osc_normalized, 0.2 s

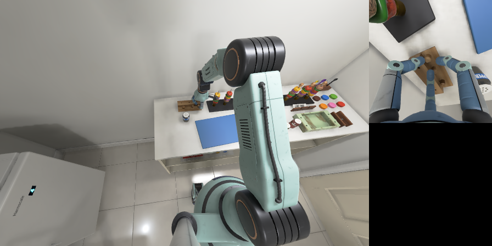R 569 113 52, 9 1 -100, -63 77 -5, 27, tips 0 -22 146, 18 11 146, -19 11 146. Base. Camera 35 211 731, 49 0 -87, 1 -100 0

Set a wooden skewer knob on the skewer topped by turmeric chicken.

[-0.006, -0.013, -0.058, 0.000, 0.000, 0.000, 0.61, 0.000, 0.000, 0.000, 0.000, 0.000, 0.000, 0.000, 0.000, 0.000, 0.000, 0.000, 0.000]
